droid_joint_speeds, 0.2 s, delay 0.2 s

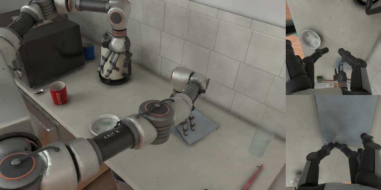R joints 81 -3 -93 27 -92 81 -66, 701 -13 51, 0 0 -100, 11 -99 0, 0, tips 0 -7 145, 23 78 145, 0 10 147, -23 78 145. L joints 109 43 -105 88 -76 89 56, 566 237 245, 0 0 -100, 98 21 0, 25, tips 0 22 145, 23 -103 129, 0 -21 147, -23 -98 133. Torso joints 753. Base. Camera 108 -647 857, 43 66 -61, 84 -54 1

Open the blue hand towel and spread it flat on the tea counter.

[0.03, 0.28, 0.10, 0.28, 0.06, -0.11, -0.03, 1.00, 0.000, 0.000, 0.000, 0.000, 0.000, 0.000, 0.000, 0.000, 0.000, 0.000, 0.000, 0.000, -0.04, -0.14, -0.05, -0.09, 0.01, -0.09, 1.14, 0.79, 0.000, 0.000, 0.000, 0.000, 0.000, 0.000, 0.000, 0.000, 0.000, 0.000, 0.000, 0.000, 0.000, 0.000, 0.000, 0.00]
